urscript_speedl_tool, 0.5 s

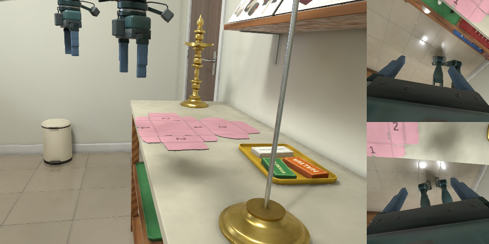R -122 61 707, 0 100 0, 50 0 -86, 110. L -363 35 961, 0 100 0, 50 0 -86, 110. Base. Camera 1096, 1 25 97, 100 -6 0

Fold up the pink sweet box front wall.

speedl(in_tool([0.000, 0.000, 0.000, 0.00, 0.00, 0.00]), a=5) # right
rq_move(0) # right
speedl(in_tool([0.000, 0.000, 0.000, 0.00, 0.00, 0.00]), a=5) # left
rq_move(0) # left
set_base([0.060, 0.138, -0.106])
